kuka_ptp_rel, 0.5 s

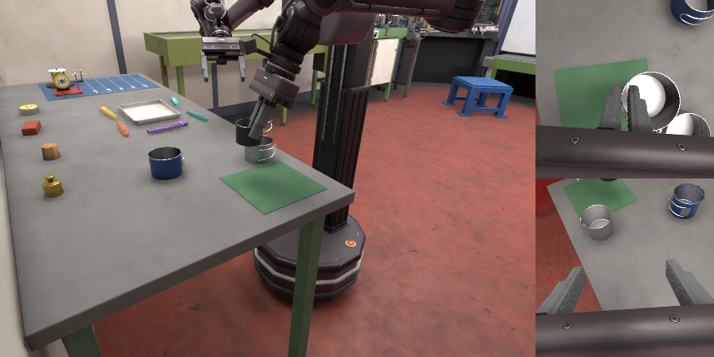R joints 40 35 -46 119 -61 -26 -108, 456 50 163, 33 70 -64, 91 -42 0, 89. L joints 62 69 -61 99 -68 -16 -80, 559 342 118, 42 -9 -90, -21 -98 0, 6. Torso joints 760. Camera 925 869 364, -53 -69 -48, -80 60 3

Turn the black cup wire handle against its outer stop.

R: PTP_REL {A1 0.01, A2 0.07, A3 0.04, A4 0.11, A5 -0.06, A6 0.03, A7 0.11}
R: GRIP(110.0)
L: PTP_REL {A1 -6.77, A2 6.50, A3 -1.52, A4 1.09, A5 8.60, A6 -1.15, A7 2.41}
L: GRIP(0.0)
